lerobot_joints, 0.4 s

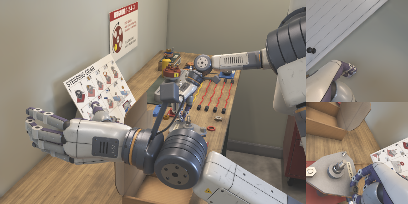R joints 30 49 -43 80 86 -56 -56, 532 -292 108, -1 -1 -100, 45 89 -2, 0, tips 9 36 123, 27 58 125, 6 44 68, -10 40 60, -21 40 55. L joints -33 18 49 135 54 -24 75, 400 466 458, 91 -40 3, -40 -91 -9, 96, tips 15 12 123, 21 -106 124, 4 -106 125, -13 -107 122, -28 -104 102. Torso joints 928. Base. Camera -19 886 725, 46 -79 -39, -86 -51 2
{"right_j1.pos": 30.0, "right_j2.pos": 49.2, "right_j3.pos": -43.3, "right_j4.pos": 80.3, "right_j5.pos": 86.4, "right_j6.pos": -56.2, "right_j7.pos": -56.2, "right_grip.pos": 0, "right_thumb_x.pos": 8.7, "right_thumb_y.pos": 35.9, "right_thumb_z.pos": 123.0, "right_index_x.pos": 26.7, "right_index_y.pos": 57.9, "right_index_z.pos": 124.8, "right_middle_x.pos": 6.2, "right_middle_y.pos": 44.0, "right_middle_z.pos": 68.5, "right_ring_x.pos": -9.5, "right_ring_y.pos": 40.0, "right_ring_z.pos": 60.3, "right_little_x.pos": -20.7, "right_little_y.pos": 40.0, "right_little_z.pos": 54.6, "left_j1.pos": -32.8, "left_j2.pos": 18.4, "left_j3.pos": 49.3, "left_j4.pos": 135.4, "left_j5.pos": 54.3, "left_j6.pos": -23.7, "left_j7.pos": 75.3, "left_grip.pos": 100, "left_thumb_x.pos": 15.0, "left_thumb_y.pos": 12.0, "left_thumb_z.pos": 123.1, "left_index_x.pos": 21.1, "left_index_y.pos": -105.6, "left_index_z.pos": 124.2, "left_middle_x.pos": 4.0, "left_middle_y.pos": -106.2, "left_middle_z.pos": 125.3, "left_ring_x.pos": -12.6, "left_ring_y.pos": -106.9, "left_ring_z.pos": 121.5, "left_little_x.pos": -28.2, "left_little_y.pos": -104.4, "left_little_z.pos": 102.2, "t1.pos": 927.5, "forward.pos": 0.0, "left.pos": 0.0, "turn_left.pos": 0.0}

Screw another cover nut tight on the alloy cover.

{"right_j1.pos": 12.3, "right_j2.pos": 43.9, "right_j3.pos": -25.7, "right_j4.pos": 96.4, "right_j5.pos": 43.8, "right_j6.pos": -52.1, "right_j7.pos": 1.3, "right_grip.pos": 0, "right_thumb_x.pos": 17.2, "right_thumb_y.pos": 57.9, "right_thumb_z.pos": 114.8, "right_index_x.pos": 19.3, "right_index_y.pos": 39.0, "right_index_z.pos": 116.4, "right_middle_x.pos": 6.2, "right_middle_y.pos": 44.1, "right_middle_z.pos": 63.5, "right_ring_x.pos": -9.5, "right_ring_y.pos": 41.0, "right_ring_z.pos": 57.3, "right_little_x.pos": -21.1, "right_little_y.pos": 41.0, "right_little_z.pos": 51.2, "left_j1.pos": -32.4, "left_j2.pos": 18.3, "left_j3.pos": 49.2, "left_j4.pos": 135.6, "left_j5.pos": 53.9, "left_j6.pos": -24.0, "left_j7.pos": 75.4, "left_grip.pos": 100, "left_thumb_x.pos": 15.0, "left_thumb_y.pos": 12.0, "left_thumb_z.pos": 123.1, "left_index_x.pos": 21.1, "left_index_y.pos": -105.6, "left_index_z.pos": 124.2, "left_middle_x.pos": 4.0, "left_middle_y.pos": -106.2, "left_middle_z.pos": 125.3, "left_ring_x.pos": -12.6, "left_ring_y.pos": -106.9, "left_ring_z.pos": 121.5, "left_little_x.pos": -28.2, "left_little_y.pos": -104.4, "left_little_z.pos": 102.2, "t1.pos": 927.8, "forward.pos": -0.3, "left.pos": 0.1, "turn_left.pos": 0.0}
